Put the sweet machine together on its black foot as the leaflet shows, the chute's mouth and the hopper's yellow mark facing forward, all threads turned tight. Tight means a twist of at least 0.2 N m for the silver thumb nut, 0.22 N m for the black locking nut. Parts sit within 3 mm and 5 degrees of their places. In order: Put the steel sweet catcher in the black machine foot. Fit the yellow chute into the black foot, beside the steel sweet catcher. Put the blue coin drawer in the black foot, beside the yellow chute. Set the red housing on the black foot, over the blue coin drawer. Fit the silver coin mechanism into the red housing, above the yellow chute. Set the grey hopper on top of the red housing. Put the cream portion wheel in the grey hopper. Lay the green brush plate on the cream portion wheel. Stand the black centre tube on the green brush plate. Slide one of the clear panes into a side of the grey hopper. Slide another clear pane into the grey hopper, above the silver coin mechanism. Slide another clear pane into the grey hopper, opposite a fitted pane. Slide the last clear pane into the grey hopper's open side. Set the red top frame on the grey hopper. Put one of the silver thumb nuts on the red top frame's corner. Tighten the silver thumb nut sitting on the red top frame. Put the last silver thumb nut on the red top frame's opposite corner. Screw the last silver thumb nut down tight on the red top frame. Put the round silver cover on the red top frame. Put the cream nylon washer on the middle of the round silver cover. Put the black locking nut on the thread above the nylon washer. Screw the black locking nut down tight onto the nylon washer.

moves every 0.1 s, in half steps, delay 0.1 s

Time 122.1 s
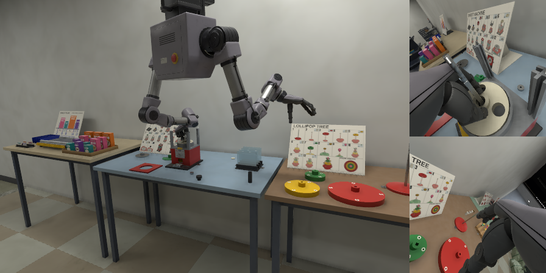C511 R624543567530592475595470501096t515488623i526605624m505606625r484606622l460602603e544536513 L461589666514598517576500435015t515473625i522431626m505455563r488457555l472459551e423534577

L500512500
L500510500
L500510500
L500510500
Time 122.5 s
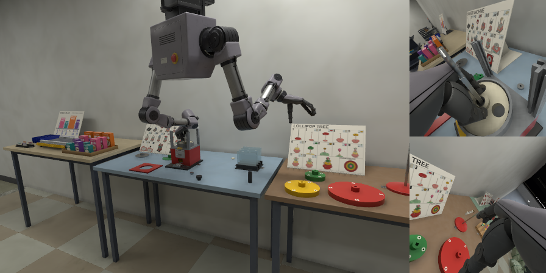C511 R624543567530592475595470501096t515488623i526605624m505606625r484606622l460602603e544536513 L461591666514598517576500435015t515473625i522431626m505455563r488457555l472459551e423534577

L500510500
hold
L500500500
hold
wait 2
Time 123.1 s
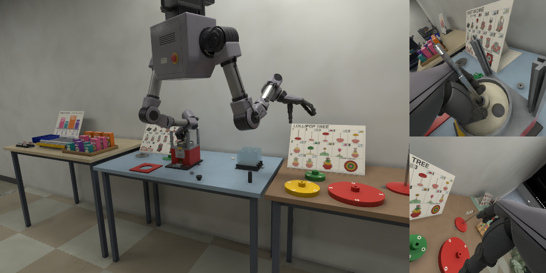C511 R624543567530592475595470501096t515488623i526605624m505606625r484606622l460602603e544536513 L461592666514598517576500435017t514474625i523430626m505455563r488457555l472459551e423534577

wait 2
Lt503489498i499511497
Lt499500500i500501500
Lt500501500i500499500
hold
Lt500501500i500499500
hold
Lt500505500i500496500m500500501
Lt501510499i501493499m500501505r500502505l500502504
Lt501511499i500495500m500501506r500501505l500501504
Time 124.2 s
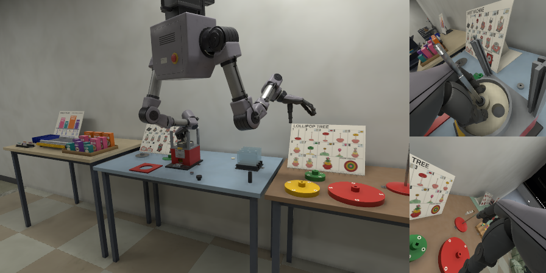C511 R624543567530592475595470501096t515488623i526605624m505606625r484606622l460602603e544536513 L461592666514598517576500435026t515481624i523424626m505456566r488458558l472461553e423534577

Lt501509499i500498500m500500506r500501505l500501504
L500500500t500501500i500501500m500500506r500501505l500501504
Lt500498501m500501505r500501505l500501504
L498486498t500497501r500501504l500501503
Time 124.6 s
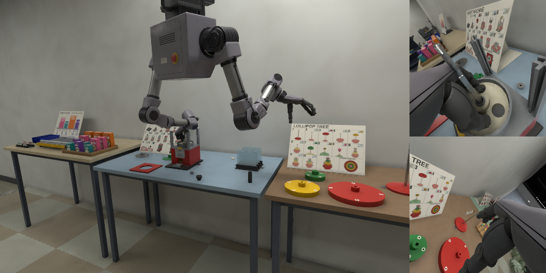C511 R624543567530592475595470501096t515488623i526605624m505606625r484606622l460602603e544536513 L461592666514598517576500435030t515485624i523424626m505456572r489459564l473462558e423534577

L497462494t500498500l500501502
L492442485m500500501
L487432474
L486436470
